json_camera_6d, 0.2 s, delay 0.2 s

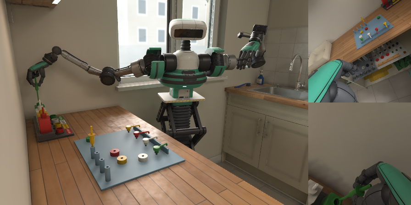R -663 -103 1171, -11 96 25, -86 3 -50, 9, tips 15 35 124, 24 59 125, 6 59 125, -10 43 56, -22 42 51. L 491 -197 1131, -1 97 26, 75 -17 64, 96, tips 15 12 123, 21 -106 124, 4 -106 125, -13 -107 122, -28 -104 102. Base. Camera 438, 0 -97 -26
{"right": {"position": [-0.663, -0.103, 1.171], "rotation": [0.489, 0.276, -0.827, -0.865, 0.031, -0.501], "gripper": 0.009, "thumb": [0.015, 0.035, 0.124], "index": [0.024, 0.059, 0.125], "middle": [0.006, 0.059, 0.125], "ring": [-0.010, 0.043, 0.056], "little": [-0.022, 0.042, 0.051]}, "left": {"position": [0.491, -0.197, 1.131], "rotation": [-0.658, -0.199, 0.726, 0.753, -0.167, 0.636], "gripper": 0.096, "thumb": [0.015, 0.012, 0.123], "index": [0.021, -0.106, 0.124], "middle": [0.004, -0.106, 0.125], "ring": [-0.013, -0.107, 0.122], "little": [-0.028, -0.104, 0.102]}, "base": [0.000, 0.000, 0.000]}

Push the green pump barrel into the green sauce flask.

{"right": {"position": [-0.660, -0.066, 1.183], "rotation": [0.487, 0.273, -0.830, -0.866, 0.028, -0.499], "gripper": 0.000, "thumb": [0.015, 0.047, 0.120], "index": [0.023, 0.052, 0.123], "middle": [0.006, 0.053, 0.122], "ring": [-0.010, 0.044, 0.055], "little": [-0.022, 0.042, 0.051]}, "left": {"position": [0.491, -0.197, 1.131], "rotation": [-0.658, -0.199, 0.726, 0.753, -0.167, 0.636], "gripper": 0.096, "thumb": [0.015, 0.012, 0.123], "index": [0.021, -0.106, 0.124], "middle": [0.004, -0.106, 0.125], "ring": [-0.013, -0.107, 0.122], "little": [-0.028, -0.104, 0.102]}, "base": [0.000, 0.000, 0.000]}
